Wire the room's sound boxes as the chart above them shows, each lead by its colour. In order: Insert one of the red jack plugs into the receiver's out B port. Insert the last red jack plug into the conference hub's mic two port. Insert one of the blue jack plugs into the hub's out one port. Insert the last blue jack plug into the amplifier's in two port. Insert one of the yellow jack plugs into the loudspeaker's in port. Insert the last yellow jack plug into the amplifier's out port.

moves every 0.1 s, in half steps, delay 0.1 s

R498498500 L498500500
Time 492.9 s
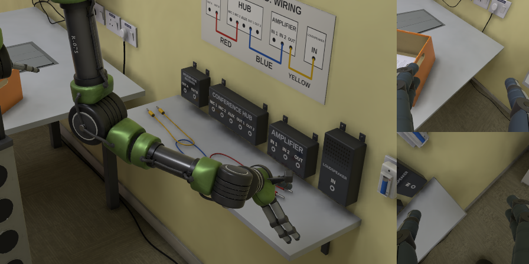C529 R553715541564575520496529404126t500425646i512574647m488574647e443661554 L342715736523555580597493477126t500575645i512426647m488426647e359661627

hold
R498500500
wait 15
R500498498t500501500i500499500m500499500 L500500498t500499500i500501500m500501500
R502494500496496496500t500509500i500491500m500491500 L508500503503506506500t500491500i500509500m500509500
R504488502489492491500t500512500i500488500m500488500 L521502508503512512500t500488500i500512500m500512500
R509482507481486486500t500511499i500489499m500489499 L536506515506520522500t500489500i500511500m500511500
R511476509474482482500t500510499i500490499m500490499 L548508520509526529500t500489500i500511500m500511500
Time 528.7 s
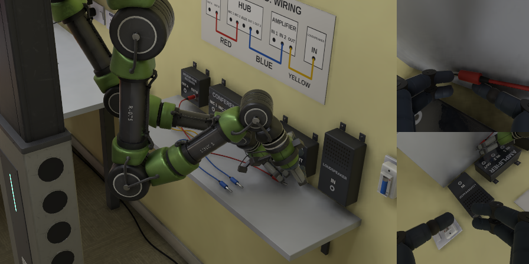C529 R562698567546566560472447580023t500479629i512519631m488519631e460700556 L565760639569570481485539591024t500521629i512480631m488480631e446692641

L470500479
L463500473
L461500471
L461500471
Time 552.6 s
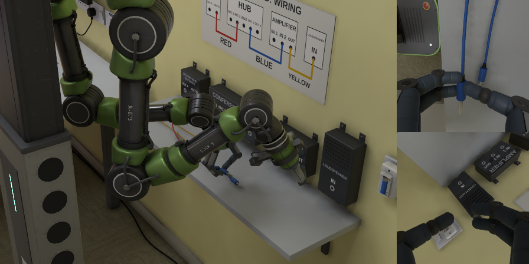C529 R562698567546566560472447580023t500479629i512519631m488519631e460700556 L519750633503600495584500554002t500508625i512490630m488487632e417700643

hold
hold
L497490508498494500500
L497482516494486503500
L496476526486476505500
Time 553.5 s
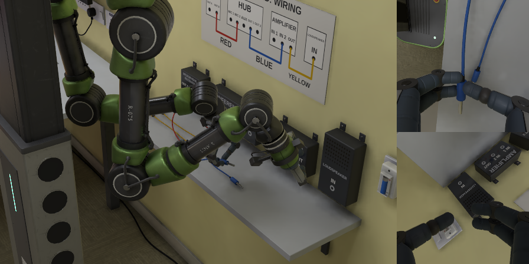C529 R562698567546566560472447580023t500479629i512519631m488519631e460700556 L518745637502599488575507565002t500508625i512490630m488487632e419700643

L494484541479456508500
L494488541479456508500
L494492543479456508500
L494494545479458508500
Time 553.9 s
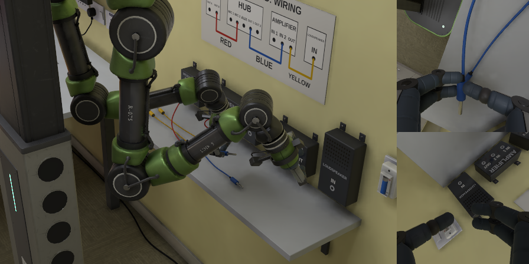C529 R562698567546566560472447580023t500479629i512519631m488519631e460700556 L518742644502597475556519581002t500508625i512491630m488487632e422700645

L494498545479458508500
L494500545477458508500
L494502543477458508500
L492502543479458508500
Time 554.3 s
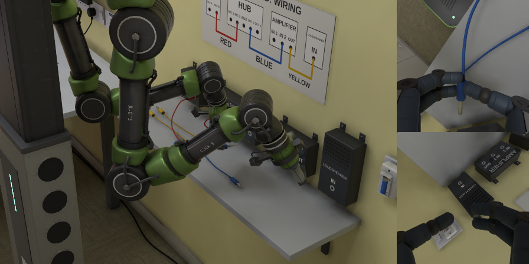C529 R562698567546566560472447580023t500479629i512519631m488519631e460700556 L517741652506592462530535589002t500509625i512491630m488487632e424699647

L492504543479458508500
L492504543479458508500
L494504543479458508500
L494504543479458508500
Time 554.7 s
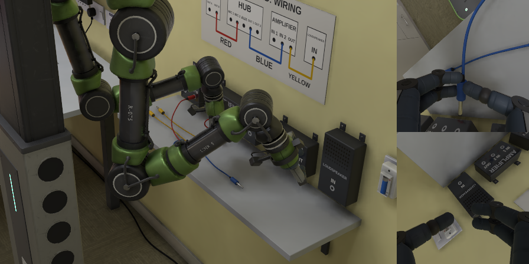C529 R562698567546566560472447580023t500479629i512519631m488519631e460700556 L516742658512588453508546588002t500509625i512491630m488487632e425699650

L496504543479458508500
L498504542479456508500
L500504542477456508500
L504504542477458508500
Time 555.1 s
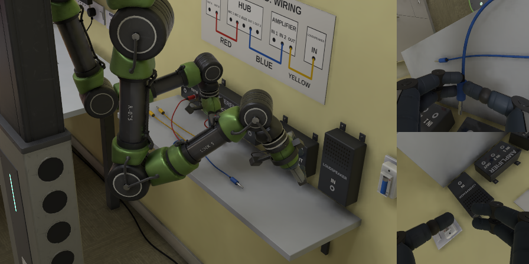C529 R562698567546566560472447580023t500479629i512519631m488519631e460700556 L516743666522581446482558579002t500509625i512491630m488487632e427698653

L510504541479460508500
L522504544486472505500
L530504543492484503500
L525502532
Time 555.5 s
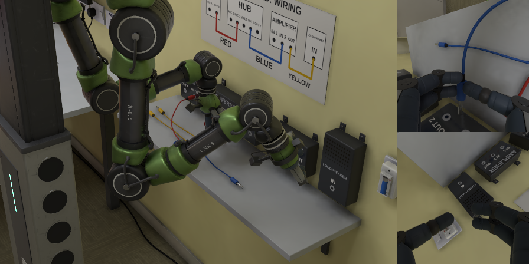C529 R562698567546566560472447580023t500479629i512519631m488519631e460700556 L517744672531575442463566566002t500509625i512491630m488487632e430697656

hold
hold
L498498500
hold
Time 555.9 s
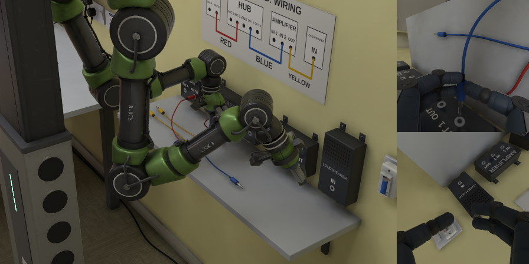C529 R562698567546566560472447580023t500479629i512519631m488519631e460700556 L521744678533574442460567563002t500509625i512491630m488487632e433696659

hold
L507498505500502500500
L515498513498504502500
L517498514
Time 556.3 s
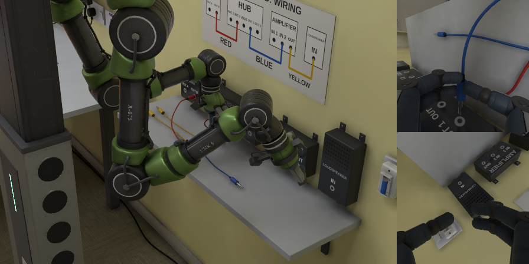C529 R562698567546566560472447580023t500479629i512519631m488519631e460700556 L521744678533574442460567563002t500509625i512491630m488487632e434696659

L515500511
L511500507
L511498507
L509498507503494494500
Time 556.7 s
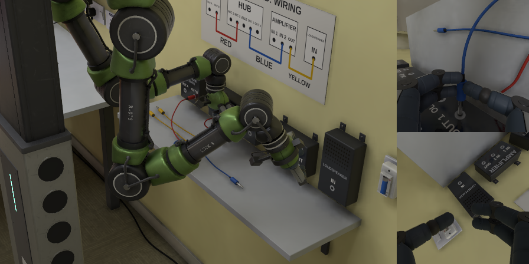C529 R562698567546566560472447580023t500479629i512519631m488519631e460700556 L524744680531574441460567563002t500509625i512491630m488487632e437694662

L507496507507488489500
L507496507509484485500
L507496507511484485500
L507494509510484483500
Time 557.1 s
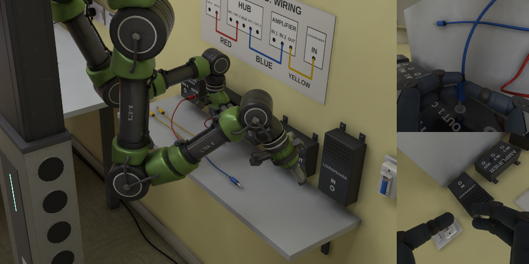C529 R562698567546566560472447580023t500479629i512519631m488519631e460700556 L526744681537574444460567563002t500509625i512491630m488487632e436695661

L507494511510484483500
L507492511507488487500
hold
hold
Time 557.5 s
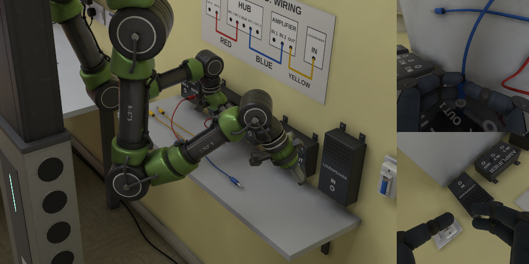C529 R562698567546566560472447580023t500479629i512519631m488519631e460700556 L527744682548574452460567563002t500509626i512491630m488488632e431696658

hold
hold
hold
hold
hold
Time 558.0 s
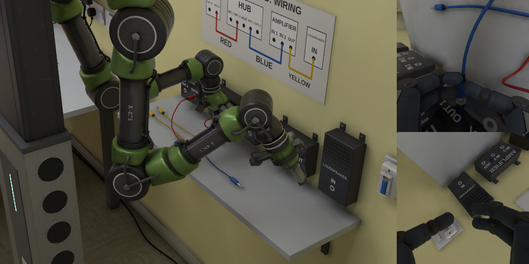C529 R562698567546566560472447580023t500479629i512519631m488519631e460700556 L528744683549573453460567563002t500509626i512491630m488488632e431696658

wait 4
L500496504
L503496506
L507496507
L509496509
L509496509
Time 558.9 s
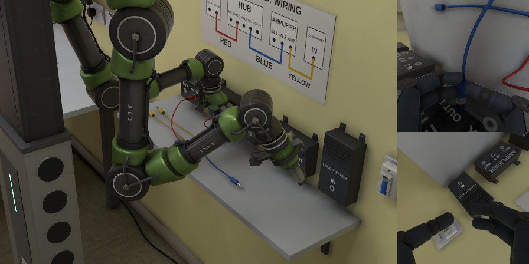C529 R562698567546566560472447580023t500479629i512519631m488519631e460700556 L528744683549573452460567563002t500509626i512491630m488488632e432696658

L511496511
L511496511
L511496511
hold
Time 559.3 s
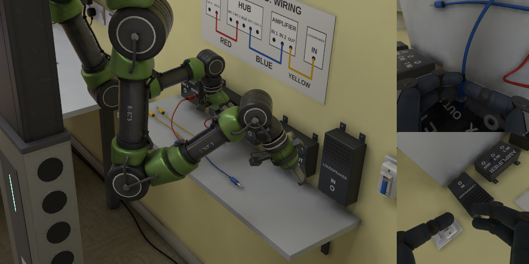C529 R562698567546566560472447580023t500479629i512519631m488519631e460700556 L529744684549573452460567563002t500509626i512491630m488488632e433696659

hold
hold
hold
L500496504
hold
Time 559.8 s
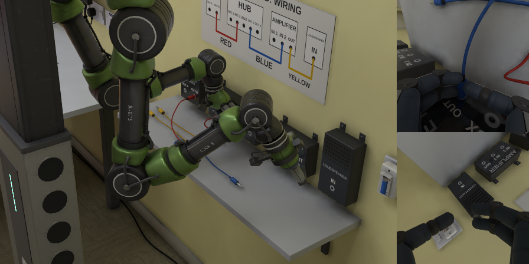C529 R562698567546566560472447580023t500479629i512519631m488519631e460700556 L530744684549573453460567563002t500509626i512491630m488488632e434696659

hold
hold
L503496506
L507496507
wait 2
L503496506
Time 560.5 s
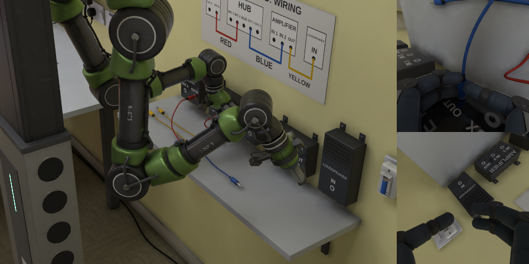C529 R562698567546566560472447580023t500479629i512519631m488519631e460700556 L530744684549573452460567563002t500509626i512491630m488488632e434695660

L500496504
L496496502
L494496501
hold
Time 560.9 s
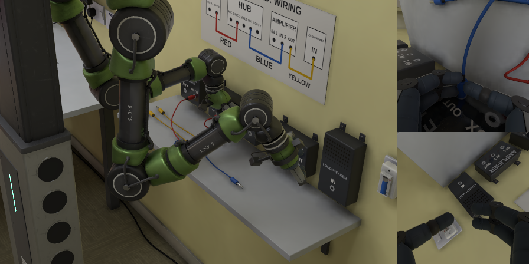C529 R562698567546566560472447580023t500479629i512519631m488519631e460700556 L530744685549573453460567563002t500509626i512491630m488488632e434695660

hold
hold
Lt500482486i500516489m500519486
Lt500493494i500506495m500509492
Lt500506502i500494500m500497498
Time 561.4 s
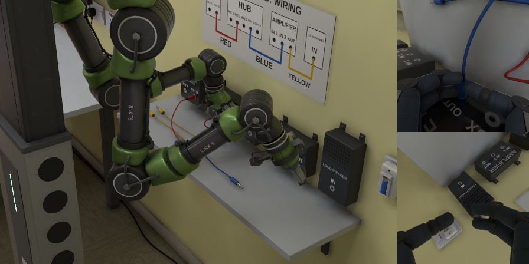C529 R562698567546566560472447580023t500479629i512519631m488519631e460700556 L530744685549573453460567563002t500509626i512491630m488488632e433696659

L496496500t500512504i500489501m500492499
Lt500513504i500488501m500491500
Li500493501
Lt500503500m500498500
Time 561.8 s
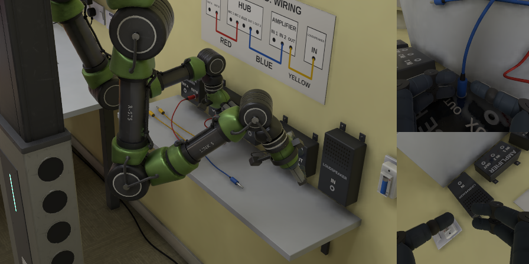C529 R562698567546566560472447580023t500479629i512519631m488519631e460700556 L530743685549573453460567563022t500521629i512481630m488481630e433696659

hold
L490490501t500499500
L478472502
L462456500504504500500
L447446493508512499500
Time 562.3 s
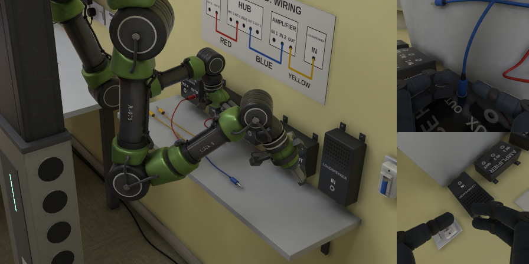C529 R562698567546566560472447580023t500479629i512519631m488519631e460700556 L529742685549573453460567563024t500522629i512480630m488480630e432696659

L442448483512524499500
L445456475516532499500
L459466468520538498500
L470474459522540498500
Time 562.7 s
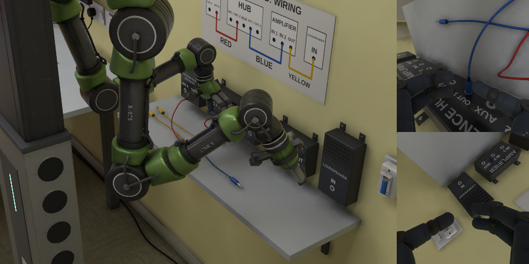C529 R562698567546566560472447580023t500479629i512519631m488519631e460700556 L520733683544576453468563571024t500521629i512480630m488480630e427698656

L483480451522542498500
L495486446522542498500
L505490443522542498500
L511494443522542498500
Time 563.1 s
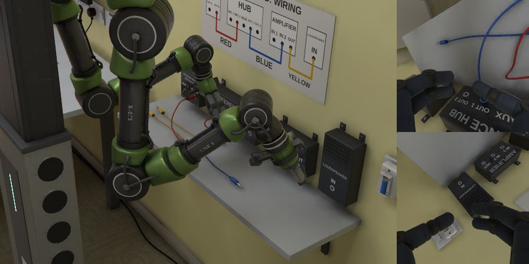C529 R562698567546566560472447580023t500479629i512519631m488519631e460700556 L516730675534582454488553584024t500521629i512480630m488480630e424699653

L515496442520540498500
L515496442522540498500
L517496442522540498500
L515496442522542498500
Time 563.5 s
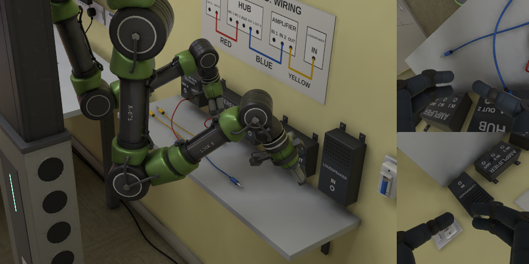C529 R562698567546566560472447580023t500479629i512519631m488519631e460700556 L518729667525587457507543590024t500521629i512480630m488480630e425699650

L515496442522542498500
L515496442520540498500
L517496442520540498500
L517496442522540498500
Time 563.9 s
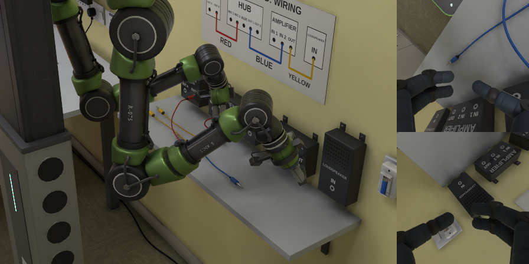C529 R562698567546566560472447580023t500479629i512519631m488519631e460700556 L522729656515593465532529590024t500521629i512480630m488480630e426699648

L515498442522542498500
L513502443522542498500
L513512447522540498500
L512524453522540498500
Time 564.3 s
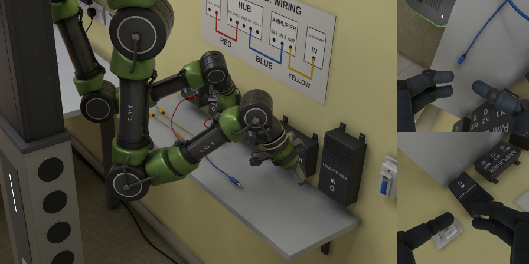C529 R562698567546566560472447580023t500479629i512519631m488519631e460700556 L524729646508596475554517583024t500521629i512480630m488480630e428698645

L509536463522540498500
L504546476520542498500
L501554486520540498500
L497562494518536496500
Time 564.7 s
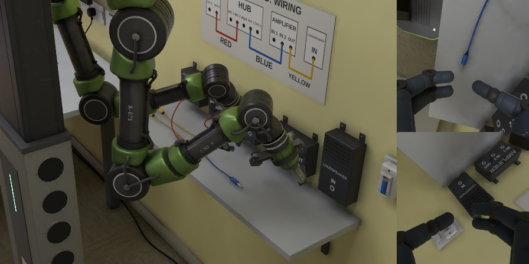C529 R562698567546566560472447580023t500479629i512519631m488519631e460700556 L527734639503599486572507569024t500521629i512480630m488480630e428698643

L498568496514528497500
L496570500
L498556500504508500500
hold
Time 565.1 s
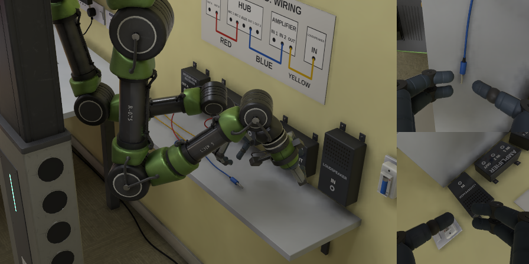C529 R562698567546566560472447580023t500479629i512519631m488519631e460700556 L527746639503600495583501555024t500521629i512480630m488480630e425699643

L498512500
hold
hold
hold
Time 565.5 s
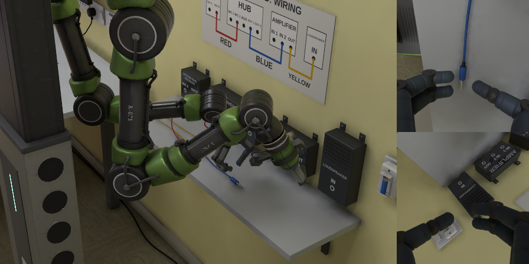C529 R562698567546566560472447580023t500479629i512519631m488519631e460700556 L527750639502600495584500554024t500521629i512480630m488480630e425699643

L498510500
L498522498500498498500
L498542498
L500552498
L498552498
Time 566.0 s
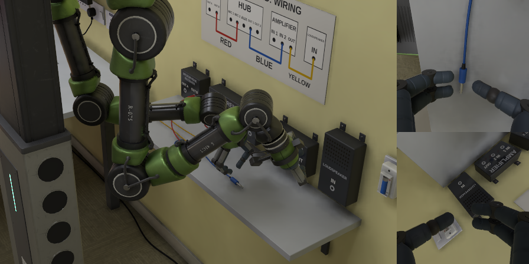C529 R562698567546566560472447580023t500479629i512519631m488519631e460700556 L527752639503600495584500555024t500521629i512480630m488480630e424699643

L498542500
L498530500
L498520500
L498510500
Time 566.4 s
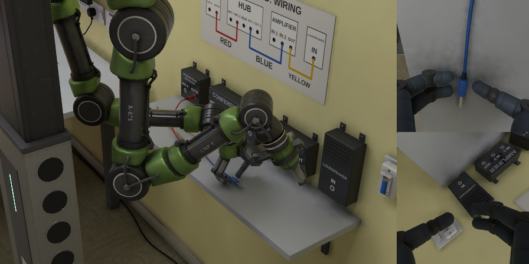C529 R562698567546566560472447580023t500479629i512519631m488519631e460700556 L527762638503600495584500555024t500521629i512480630m488480630e425699642

L498504500
hold
hold
Lt500496500i500505500m500505500
hold
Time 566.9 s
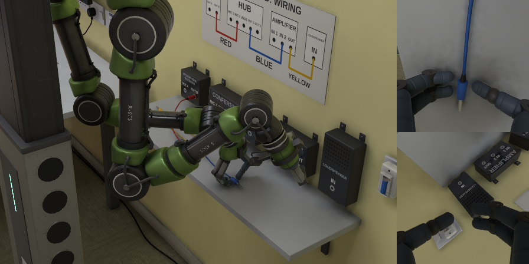C529 R562698567546566560472447580023t500479629i512519631m488519631e460700556 L527763639504600496584499555023t500521629i512480630m488480630e425699642

Lt500496501i500505500m500505500
Lt500496501i500505500m500505500
Lt500496501i500505500m500505500
Lt500496501i500505500m500505500
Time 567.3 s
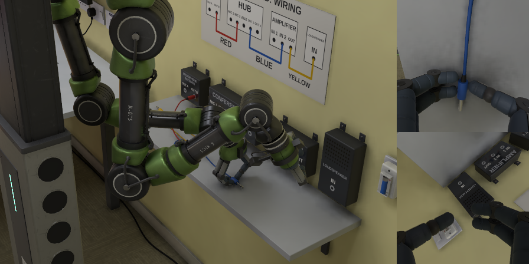C529 R562698567546566560472447580023t500479629i512519631m488519631e460700556 L527763639504600496584499555012t500515629i512486630m488486631e425699642

Lt500501501i500505500m500499500
Lt500501500i500500501m500501499
Lt500490494i500506496m500508495
Lt500481487i500513491m500516491
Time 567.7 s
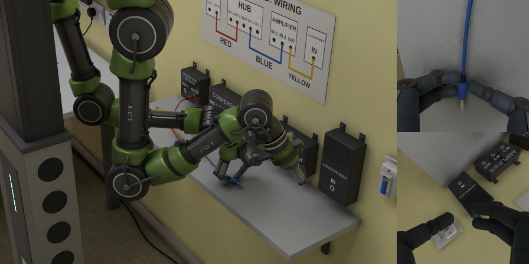C529 R562698567546566560472447580023t500479629i512519631m488519631e460700556 L527763639504600496584499555009t500514629i512489631m488487631e425699642

Lt500476480i500519487m500520487
Lm500520487
L498496500t500480483
L498488500t500482486
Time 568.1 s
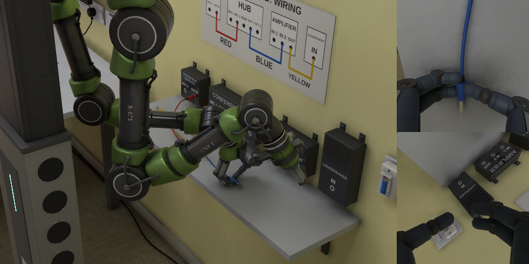C529 R562698567546566560472447580023t500479629i512519631m488519631e460700556 L527763639503600495584500555003t500509624i512490630m488488631e425699642

L498476500t500482487
L498464500
L498454500
L498446500
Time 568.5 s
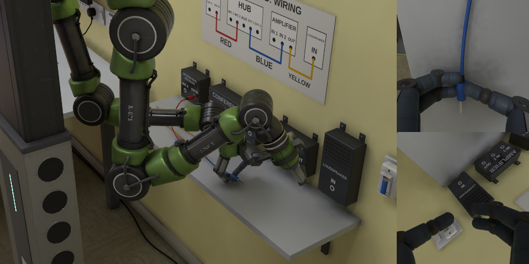C529 R562698567546566560472447580023t500479629i512519631m488519631e460700556 L527759638503600495584500555003t500509624i512490630m488487631e425699642

L498448500
L498454500
L498466500
hold
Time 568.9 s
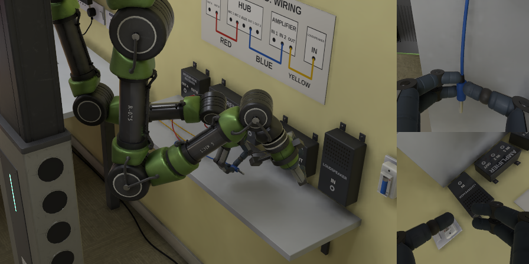C529 R562698567546566560472447580023t500479629i512519631m488519631e460700556 L527751639503600495584500555003t500509624i512490630m488487631e424699642

hold
L498496500
hold
hold
L500492498496494500500
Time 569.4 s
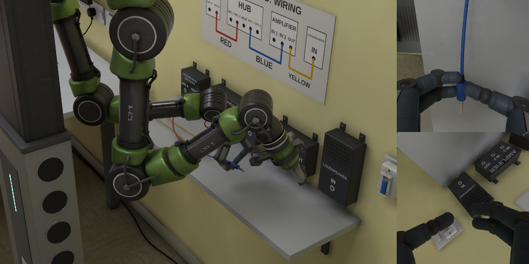C529 R562698567546566560472447580023t500479629i512519631m488519631e460700556 L527749639503600495584500555003t500509624i512490630m488487631e425699642

L504486498492488501500
L510480495484478503500
L512478495478470506500
L514478495474466506500
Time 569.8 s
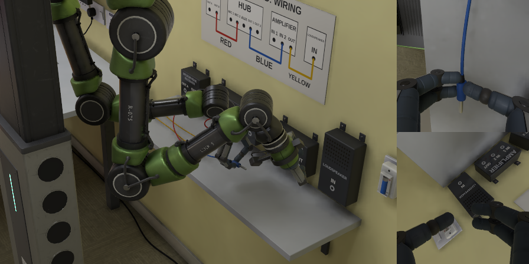C529 R562698567546566560472447580023t500479629i512519631m488519631e460700556 L528747638503599490579504561003t500509624i512490630m488487631e426699642

L512480495472464507500
L514482495474464504500
L513484493474462506500
L515488491474462506500
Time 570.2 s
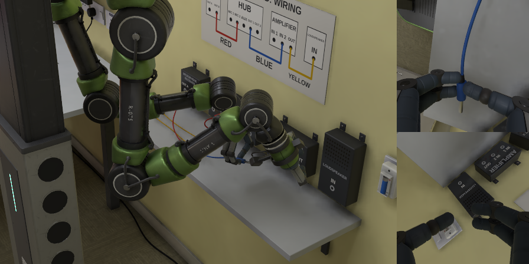C529 R562698567546566560472447580023t500479629i512519631m488519631e460700556 L531744637503597475564517575003t500509624i512490630m488487631e431697643

L517488490472462507500
L517492492472464507500
L519494492472464505500
L517496490474464506500
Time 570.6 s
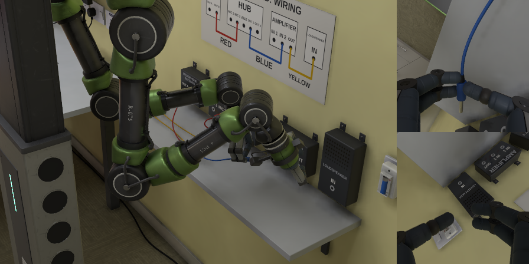C529 R562698567546566560472447580023t500479629i512519631m488519631e460700556 L533742635506592462547531583003t500509624i512490630m488487631e436696644

L517498490474462506500
L519500488472462507500
L519502490472464505500
L517504490472464505500
